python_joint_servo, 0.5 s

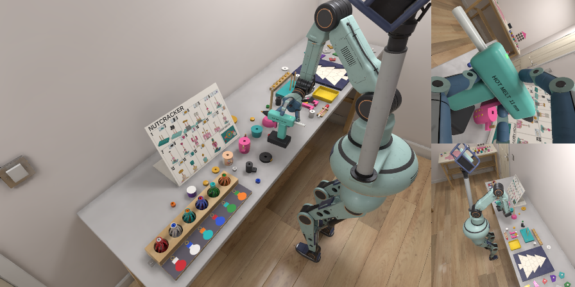R joints 14 33 134 70 85 -116, 282 161 194, -10 98 -14, 85 16 50, 59, tips 0 -39 146, 29 16 146, -34 19 146. Torso joints 282. Base. Camera -135 1027 970, 49 -52 -70, -76 -65 -6
arm.servo_j([0.246, 0.576, 2.343, 1.216, 1.491, -2.017])
arm.gripper.move(0.059)
arm.move_thumb(0.000, -0.039, 0.146)
arm.move_index(0.029, 0.016, 0.146)
arm.move_middle(-0.034, 0.019, 0.146)
torso.move(0.282)
base.move(0.000, 0.000, 0.000)

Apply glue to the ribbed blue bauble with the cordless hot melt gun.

arm.servo_j([0.244, 0.575, 2.345, 1.217, 1.490, -2.018])
arm.gripper.move(0.044)
arm.move_thumb(0.000, -0.033, 0.145)
arm.move_index(0.024, 0.013, 0.145)
arm.move_middle(-0.027, 0.017, 0.145)
base.move(-0.007, 0.038, 0.002)
